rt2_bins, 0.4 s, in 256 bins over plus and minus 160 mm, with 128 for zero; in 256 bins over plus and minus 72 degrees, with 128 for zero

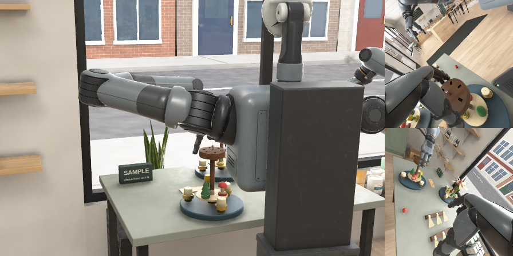R 455 -353 313, 1 0 -100, 64 77 1, 69, tips 17 -11 122, 29 104 124, 6 44 75, -13 40 66. L 434 108 208, -1 -1 -100, 1 100 -1, 96, tips 17 10 123, 29 -103 124, 6 -103 124, -13 -40 66. Base. Camera -1097 447 670, 96 -17 -24, -17 -98 1

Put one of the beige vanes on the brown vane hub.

0 166 131 101 128 129 114 161 128 142 129 127 113 128 128 128 128 128 128 128 129 141 165 128 128 136 0 128 128 128 128 128 128 128 128 128 128 128 128 128 128 128
